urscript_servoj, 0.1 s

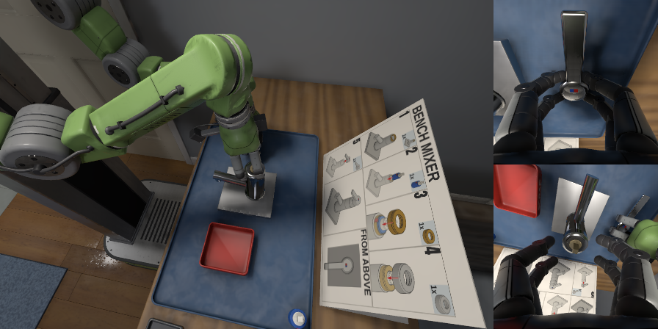R joints -21 1 55 58 129 135 43, 544 -25 1010, 14 5 -99, -30 95 0, 59, tips 18 -38 146, 18 38 147, -18 38 147, -18 -38 147. L joints -9 8 8 84 142 112 62, 525 134 848, 15 0 -99, 1 100 0, 18, tips 19 14 145, 18 -20 146, -18 -24 146, -18 19 146. Torso joints 810. Base. Camera 607 -306 1463, -13 51 -85, 98 18 -4
servoj([-0.3601, 0.0257, 0.9602, 1.0142, 2.2590, 2.3518, 0.7430]) # right
rq_move(135) # right
set_thumb([0.018, -0.038, 0.146]) # right
set_index([0.018, 0.038, 0.147]) # right
set_middle([-0.018, 0.038, 0.147]) # right
set_ring([-0.018, -0.038, 0.147]) # right
servoj([-0.1550, 0.1362, 0.1419, 1.4736, 2.4840, 1.9531, 1.0786]) # left
rq_move(218) # left
set_thumb([0.019, 0.014, 0.145]) # left
set_index([0.018, -0.020, 0.146]) # left
set_middle([-0.018, -0.024, 0.146]) # left
set_ring([-0.018, 0.019, 0.146]) # left
set_torso([0.810])
set_base([0.000, 0.000, 0.0000])

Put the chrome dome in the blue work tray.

servoj([-0.3586, 0.1786, 0.8684, 0.8434, 2.2490, 2.3659, 0.7288]) # right
rq_move(153) # right
set_thumb([0.018, -0.033, 0.146]) # right
set_index([0.018, 0.033, 0.147]) # right
set_middle([-0.018, 0.033, 0.147]) # right
set_ring([-0.018, -0.033, 0.147]) # right
servoj([-0.1554, 0.1320, 0.1443, 1.4791, 2.4820, 1.9579, 1.0765]) # left
rq_move(248) # left
set_thumb([0.018, 0.000, 0.139]) # left
set_index([0.018, 0.003, 0.137]) # left
set_middle([-0.018, 0.000, 0.137]) # left
set_ring([-0.018, -0.004, 0.136]) # left
set_base([0.000, 0.000, 0.0002])
